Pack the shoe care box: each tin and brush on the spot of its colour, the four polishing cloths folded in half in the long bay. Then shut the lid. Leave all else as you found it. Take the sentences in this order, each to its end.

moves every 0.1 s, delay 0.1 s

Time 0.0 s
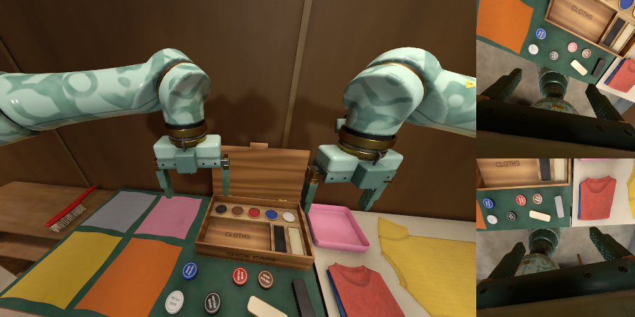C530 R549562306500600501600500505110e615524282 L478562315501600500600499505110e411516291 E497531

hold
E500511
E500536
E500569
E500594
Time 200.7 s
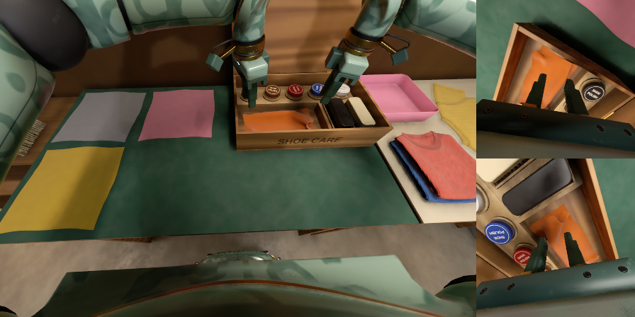C560 R564579346492600500478499402030e613529289 L508579344509600502470501595032e445518301 E497560

R500497498501485501500 L499496497501514499500
R500497498501488501500 L500497498500512499500
R500497498500492501500 L500497498500509500500
R500498499500495500500 L500498498500505500500
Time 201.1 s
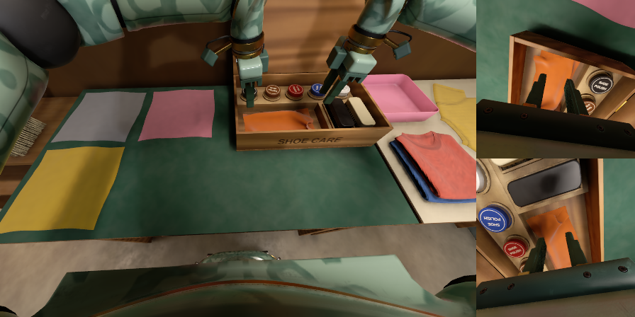C560 R564577345490600499500499400034e613528289 L508578343510599501490500600032e444517301 E497560

L500499498500502500500
R500499499
hold
hold
B500501500
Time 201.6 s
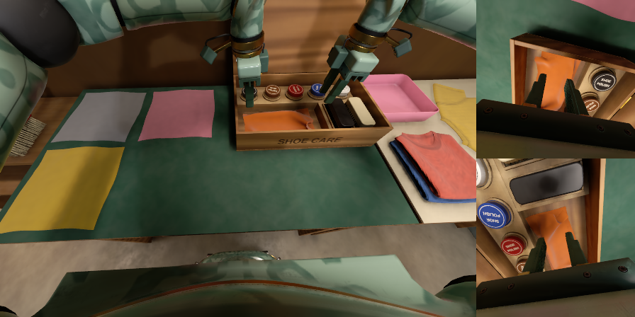C560 R564577345490600499504499400034e613528289 L508577342510600500495500600032e444517301 E497560

B501509500
B501524501
B502539501
B503550502
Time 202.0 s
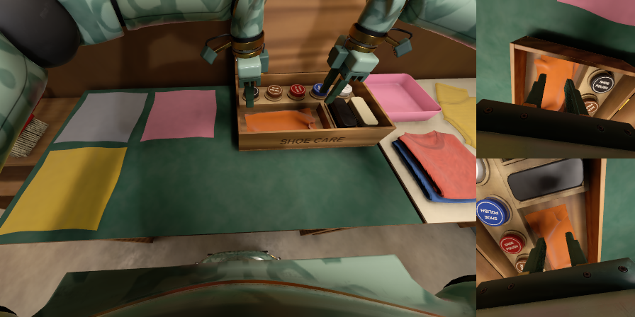C560 R564577345490599499504499400034e612528288 L508577342509600500495500600032e443517301 E497560

B503554502
B503552502
B503544501
B502531501
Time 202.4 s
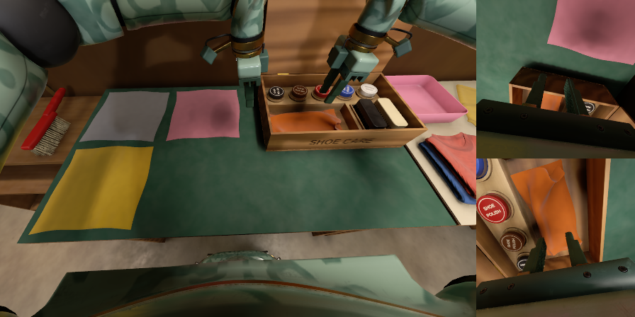C560 R564577345491600499504499400034e613528288 L508577342510599500495500600032e444517301 E497560

B501515501
hold
hold
hold
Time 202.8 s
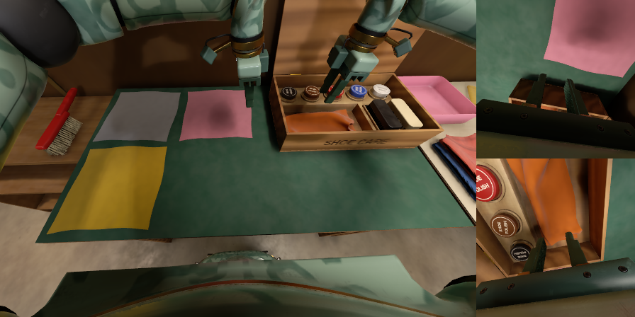C560 R564577345491600499504499400034e613528289 L508577342510599500495500600032e444517301 E497560

hold
hold
hold
hold
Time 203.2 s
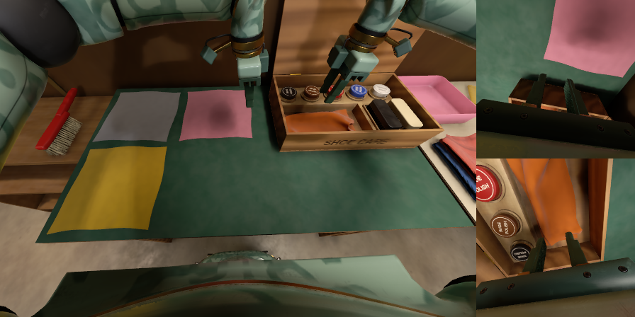C560 R564577345490600499504499400034e613528289 L508577342510600500495500600032e444517301 E497560

hold
R495499500 L495499500500500500503
R488500501 L488500501
R476500503 L477500503
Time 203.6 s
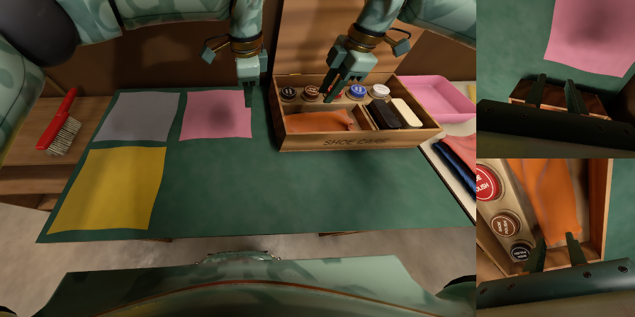C560 R563577345490600499504499400034e612528289 L507577343510600500495500600035e443517301 E497560

R465500504 L467500505
R455500505 L458500507
R450500506 L453501507
R448501507501500501500 L450501507
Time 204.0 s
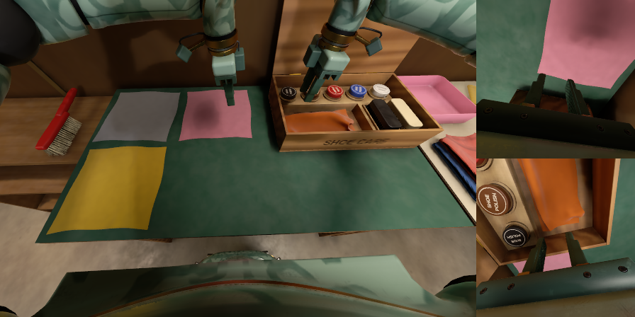C560 R547577347491600499504499400034e604528295 L492577345510599500495500600035e432517301 E497560

R448501507 L450501507
R448501506 L451500507500501500500
R448502507 L451501508
R451508510 L453508511
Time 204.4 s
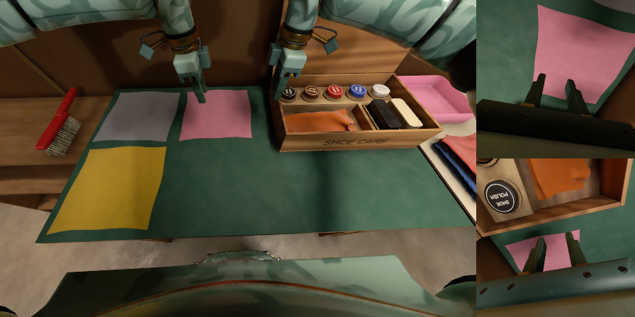C560 R526578351490599499504499400034e588528303 L472578348511599501496500600035e417516298 E497560

R457516514 L458517515
R469529519 L471529519
R481538522 L484538522500500500500
R490540522 L494539522
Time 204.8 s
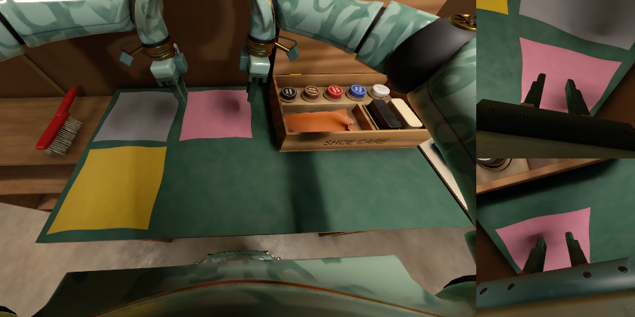C560 R510587357490600499504499400034e570532308 L457587355511599500496500600035e410521296 E497560

R494535519 L497534519
R497525514 L499524513
R499515508 L500515508
R500507504 L501506503
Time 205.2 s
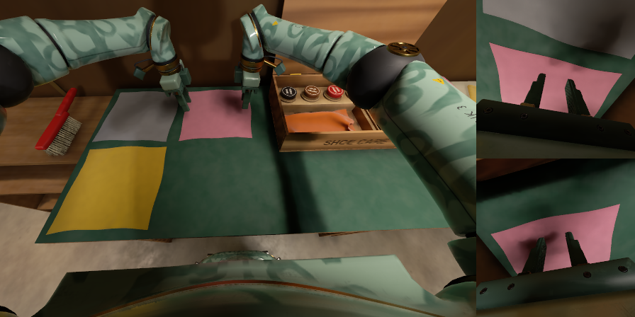C560 R507600364490599499504499400034e558540308 L455600362511599500496501600035e416530299 E497560

L501502500
hold
hold
hold
hold
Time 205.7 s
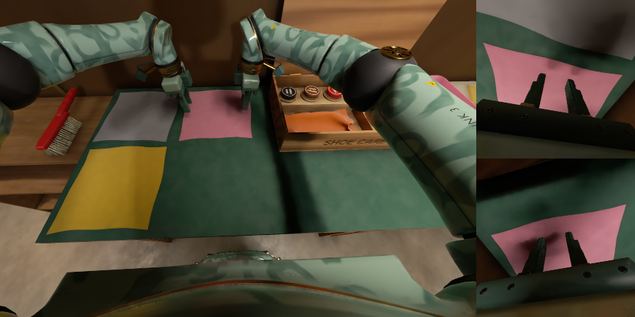C560 R507601365490599499504500400034e557541308 L455601363510599500496500600035e417532300 E497560

R501499500 L501499500
hold
L501499500
L500499500
hold
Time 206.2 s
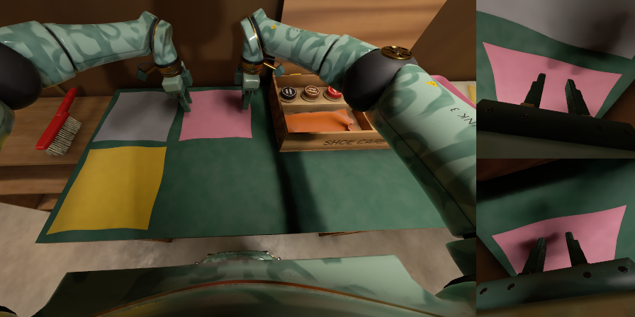C560 R507601365490599500504500400034e557541308 L455601363510599500496500600035e418532300 E497560

hold
R500502499 L500502499
R500506499 L500506499
R501512498 L499512498
R501515498499500500500 L499515498499500500500
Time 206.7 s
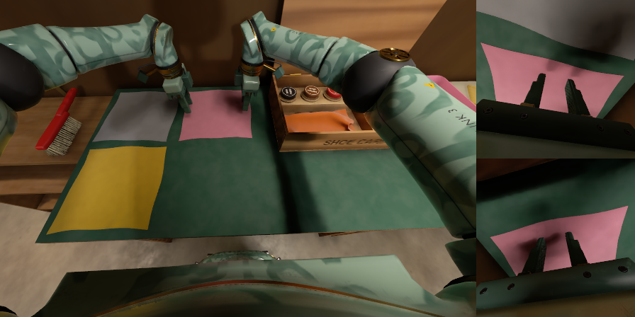C560 R507603365490599500504500400034e557541308 L455603363510599500496500600035e418533300 E497560

R501513498 L499514498
R500509499 L500509499
R501504499 L500504499
hold
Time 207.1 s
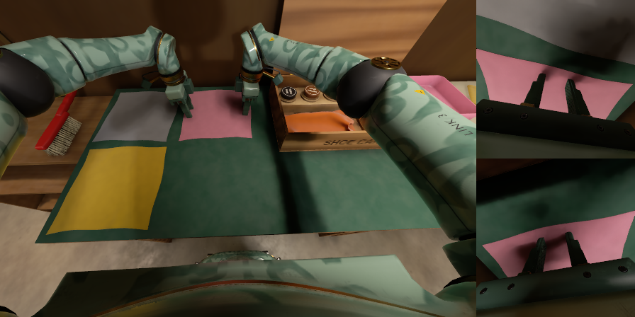C560 R508608365490599498504499400034e556544308 L455608363510599499496501600035e418536300 E497560

hold
hold
R500500499 L500501499500500500497
R500502499 L500501499500500500509
R499503500 L500502499
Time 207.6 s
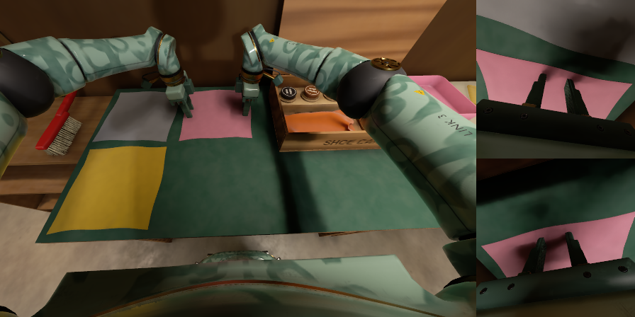C560 R508608365490599499504499400034e556545308 L455608363510599500496500600032e418536300 E497560

R499503500
L500503500
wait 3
R500504499 L501503499
R500503498 L501503498
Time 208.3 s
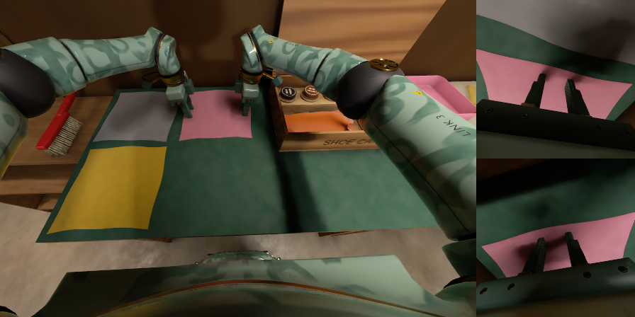C559 R508608365490600499504500400034e556545308 L455608363510599500496500600034e418536301 E497560

R500503497499500501494 L500503497499501499494
R499503496 L500503496
R499503494499500500494 L500503495499500500495
R500503493 L501503494
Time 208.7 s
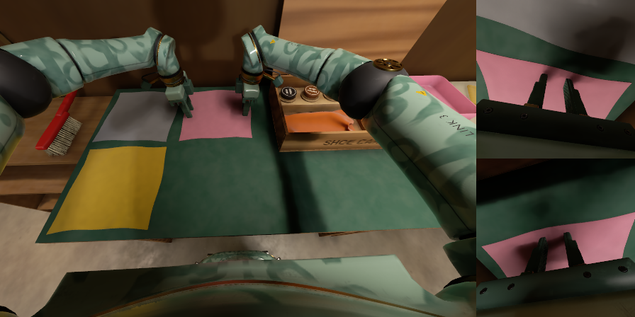C560 R508608364489599500504500400024e557545308 L455608362511599501496500600024e417536300 E497560

R500503494499500500495 L501503494498500500494
R500503494 L500503494
R500503495498500500495 L500503494499500500495
R500503494 L500503493
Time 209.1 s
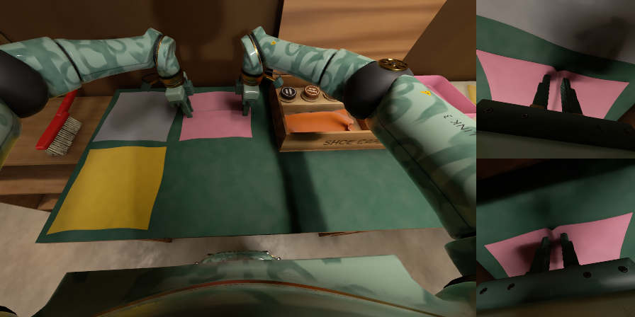C560 R508608363490599500504500400015e559545308 L455608361510599500496500600015e416536300 E497560

R500503494499500500495 L500503494499500500495
R500503494 L500503495
R500503494499500500497 L500503495498500500497
R500503494 L500503494
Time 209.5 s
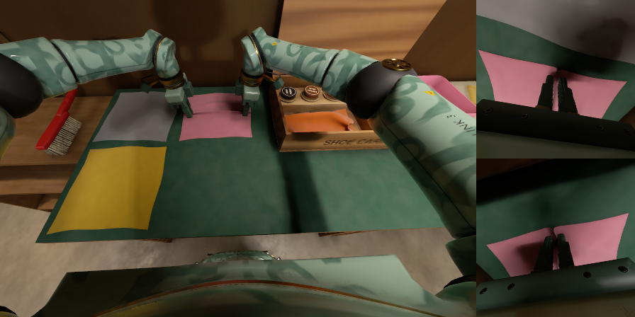C560 R508608362489599500504500400005e561545308 L455608360510599501496500600004e415535299 E497560

R500503496499500500495 L500503495499500500495
hold
R500503497
hold
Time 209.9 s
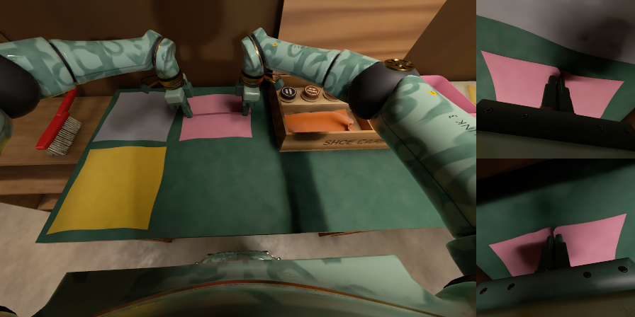C560 R508608361489599500504500400002e562545308 L455608359510599500496500600002e414535299 E497560

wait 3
R500504497
L500504497
hold
hold
R500501497 L500501497
R500497497 L500497497
R500490498 L500490498
R500482499 L500482499
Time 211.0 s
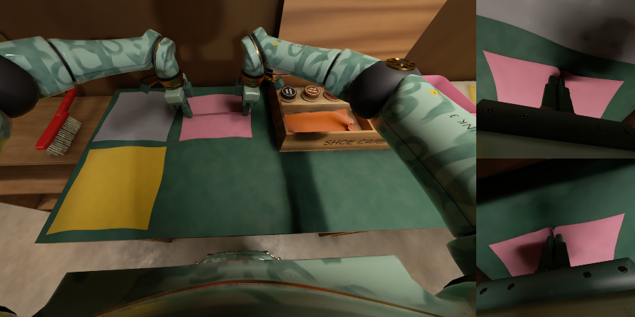C560 R508608360489599499504499400002e562545308 L455607358510599499496501600002e414535299 E497560

R500474499 L500474500
R500468500 L500468500
R500463500 L500463500
R500460499499500499500 L500460499
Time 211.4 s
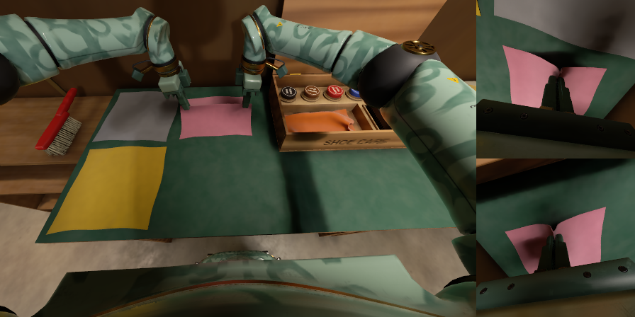C560 R508594361489599499504499400002e563537308 L455594358511599500496501600002e413527298 E497560

R501460494 L501460494500499500500
R502463486 L503463486
R506472475 L505472475
R508481467 L507481466
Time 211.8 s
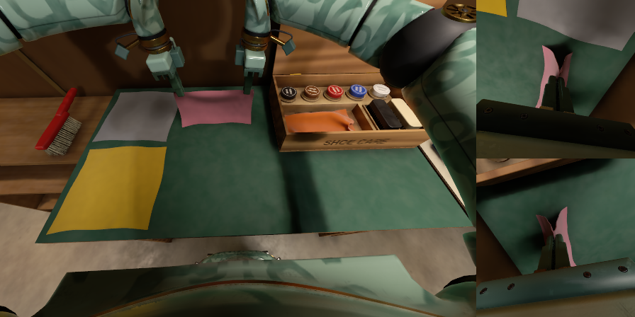C560 R508581357490599499504499400002e565529308 L456581355511599500495500600002e411520296 E497560

R509490461 L508490461
R509495459 L508495460
R510497458 L508498459
R510497458e525504494 L509497458
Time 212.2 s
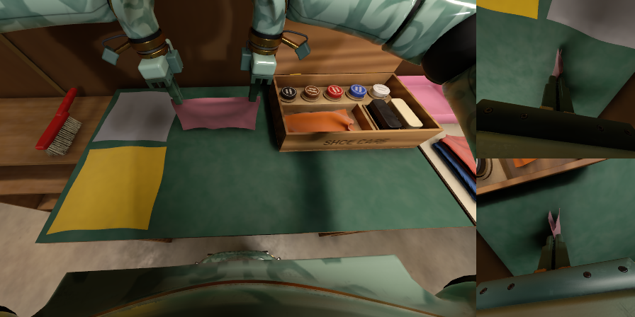C560 R512577341490599499504499400002e578527306 L459577339511599500495500600002e402515291 E497560

R510497458 L509497458
R510498459 L509497459
R514498461 L513498460
R519498463 L518498462
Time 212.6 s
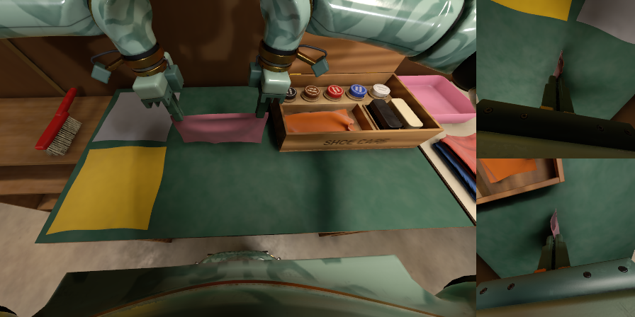C560 R516576324490599499504499400002e589528303 L463576322511599500495501600002e396514286 E497560

R527499468 L526499468
R532499474 L532499474
R537500482 L537500482
R540500489500500499500 L540501488500500500500
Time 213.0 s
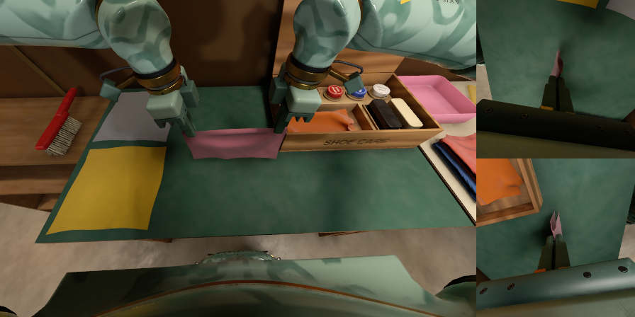C560 R527575312489599498504499400002e601528298 L474575310511599499495501600002e399513288 E497560

R542500495 L542501494
R543501498 L542501497e540497516
R543501499 L542501499
R542501499 L542501499
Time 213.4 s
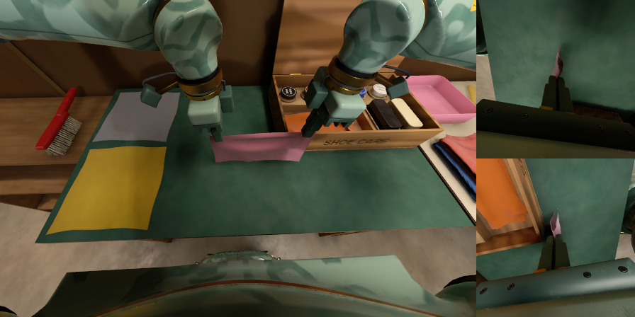C560 R544576310490599499504499400002e615529287 L491576308510599499496501600002e414512295 E497560

R539500499 L539502499
R535500500 L535502499
R528500500 L529501499
R522500499 L523500499
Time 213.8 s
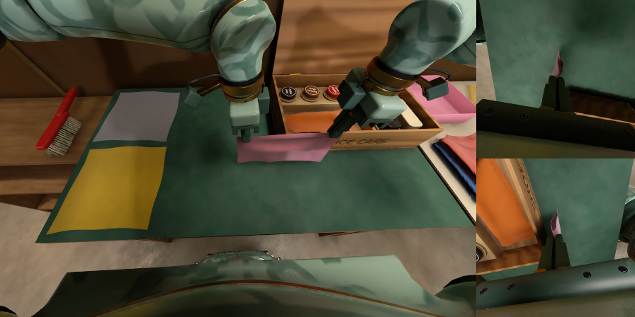C560 R559576310490599498504499400002e625529275 L507576308510599499496501600002e429512299 E497560

R515500499 L515500499
R509500500 L509500499
R504499500 L504501500
hold
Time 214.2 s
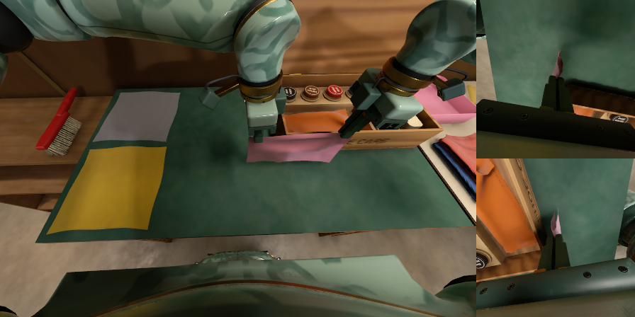C560 R565576310490599499504499400002e629530269 L512576308511599499495501600002e436513300 E497560

hold
hold
hold
L500499499
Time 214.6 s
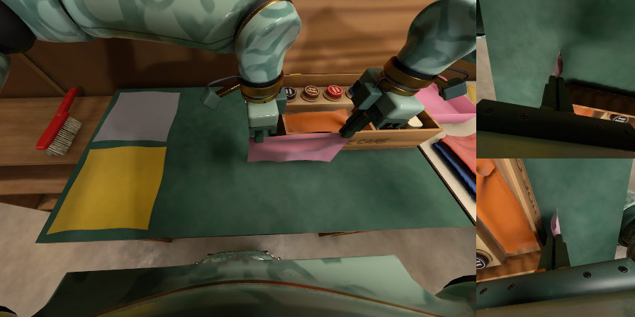C560 R565576310490599499504499400002e629529269 L513576308511599499495501600002e436513300 E497560

hold
B500499500
B500491500
B499479500
B498467500
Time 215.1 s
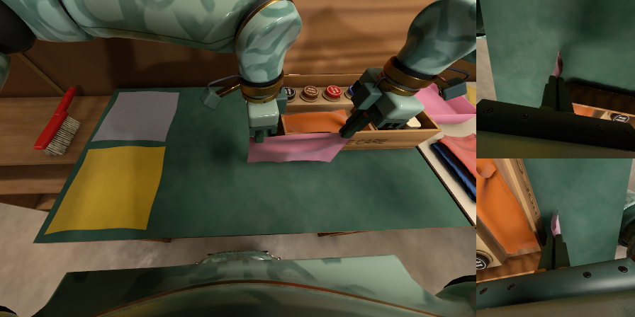C560 R565576310491600499504499400002e629529269 L513576308511599499495501600002e436513300 E497560

B498458500
B498453501
B498452501
B498455500
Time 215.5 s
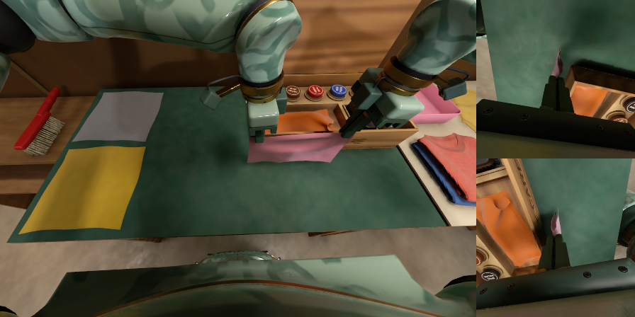C560 R565576310490600498504499400002e626529269 L513576308511599499495501600002e434513300 E497560

B498463500
B499474500
hold
hold
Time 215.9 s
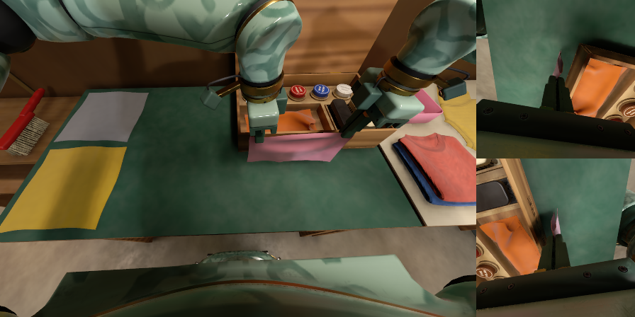C560 R565576310490599499504499400002e628530269 L513576308510599499495501600002e435513300 E497560

hold
hold
hold
hold
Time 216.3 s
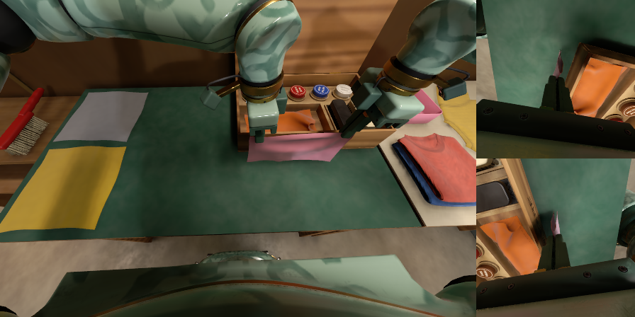C560 R565576310490600499504499400002e629529269 L513576308511599499495501600002e436513300 E497560

hold
hold
hold
hold
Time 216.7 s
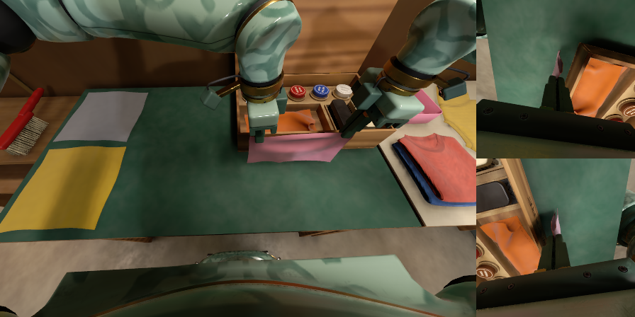C560 R565576310490600498504499400002e629529269 L513576308511599499495501600002e436513300 E497560

hold
hold
R500500501 L500500502
R500500504 L500500505
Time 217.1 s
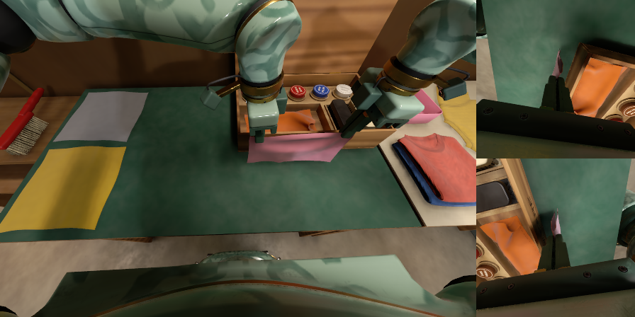C560 R565576310490600498504499400002e629529269 L513576308511599499495501600002e436513300 E497560

R499501509 L500501509
R499502513501501500500 L500502513501501500500
R499503516 L500503517
R499504517 L500503519501501500500
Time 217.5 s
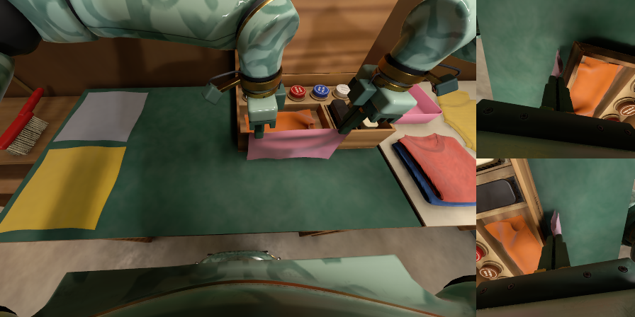C560 R565577314490600499503499400002e628530271 L513577312511599500496501600002e437514300 E497560

R499504518 L500503520
R499504519 L500503520
R499504520 L500504520
R499504519 L499505519
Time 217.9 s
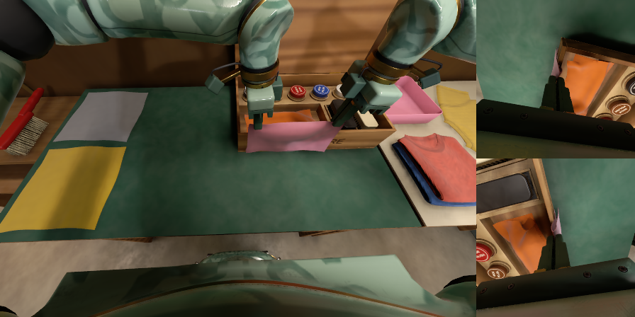C560 R564579322490600499503499400002e625530275 L513579321510599500497501600002e439515301 E497560

R499505519 L499505519
R499506519 L499505519
R499506519 L499506519
R499507519 L499507519
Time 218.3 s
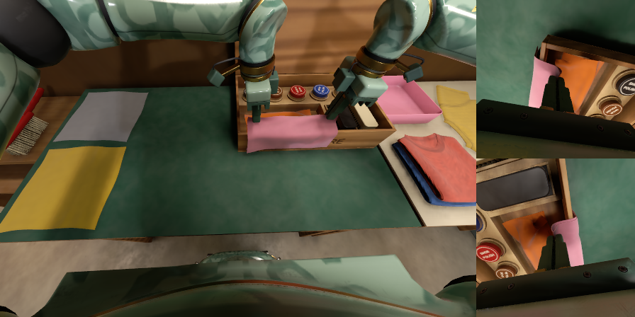C560 R564581330490600499503499400002e621531280 L512581329510599500497500600002e441517301 E497560

R498507518 L500508518
R499508518 L500509518
R499509518 L499509518
R499510517 L499509517
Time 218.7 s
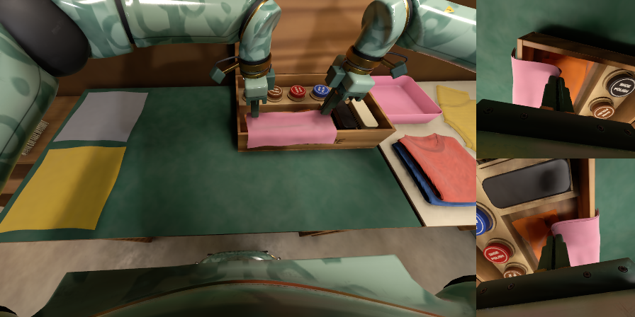C560 R564585338490600499503499400002e618532284 L512585337510599500497500600002e444520302 E497560

R499511516501501500500 L499511516
R499512516 L500512516
R499513515 L500513515
R499513514 L499513514
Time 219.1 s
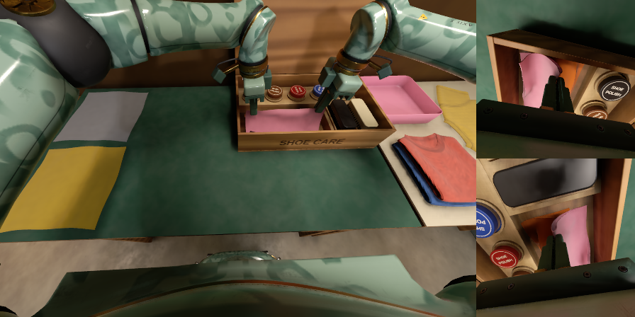C560 R563590345490600499502500400002e614534288 L512590344510599500497500600002e448524302 E497560

R499514513 L499514513
R499515512 L500515512
R500515511 L500515511
R500513508 L500513509
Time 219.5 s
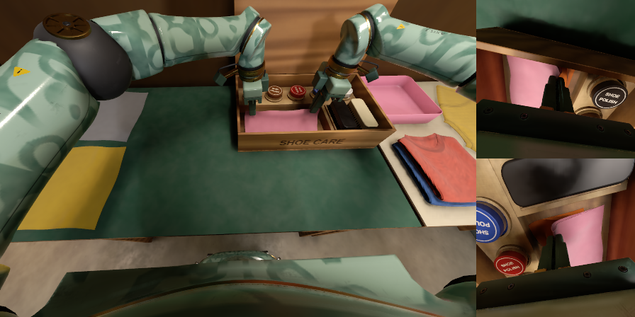C560 R563596351490600499502500400002e610537292 L512596350510599500497500600002e452529302 E497560

R500509505 L500509506
R499505503 L500506503
R500502501
R500500500
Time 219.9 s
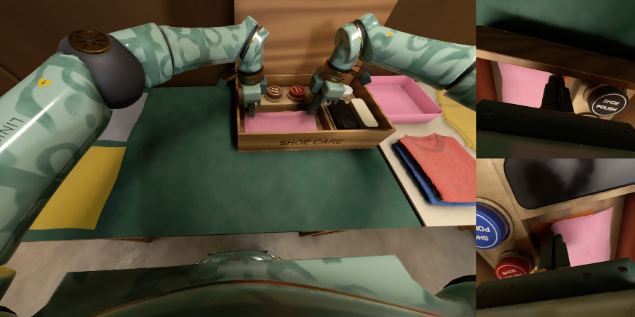C560 R563600353490600500502500400002e608539293 L511600352510599501497500600002e455533302 E497560

R500500499500500501500
hold
hold
hold
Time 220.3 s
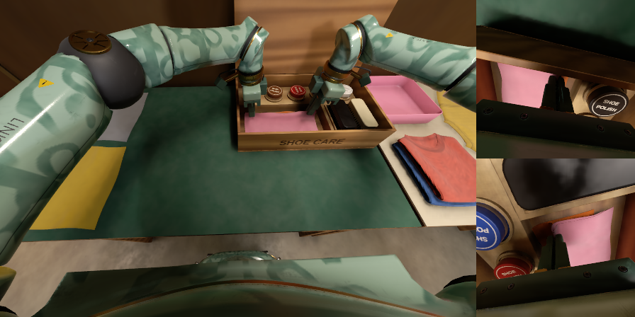C560 R563600353489599500502500400002e608539293 L511600352510599501497500600002e455533302 E497560

hold
R500499500500500500514 L500499499500501500514
hold
L500499499500500500500
hold
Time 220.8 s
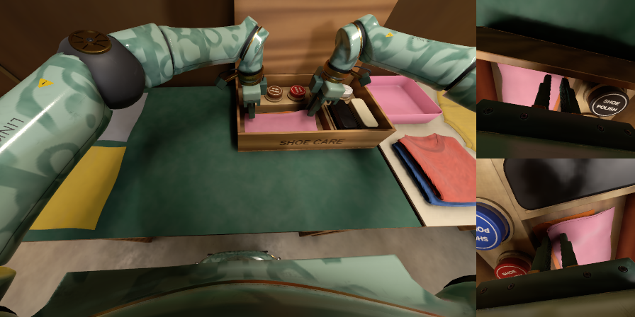C560 R563600353489599499502500400016e608539293 L512600352510599500497500600016e455533302 E497560

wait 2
L500499500500500500503
R500497502500500500503 L500498502
R500495504 L500496505
R499491507 L499492508
